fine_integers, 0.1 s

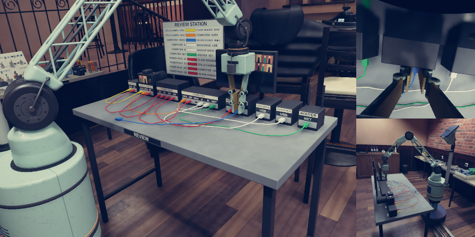R 788 -253 45, 0 0 -100, -1 -100 0, 19. Base. Camera -251 -874 466, 67 65 -36, 67 -74 -8
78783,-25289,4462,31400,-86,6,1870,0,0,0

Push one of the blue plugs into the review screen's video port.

78651,-25272,4522,31411,-83,-21,3398,1,-1,-1
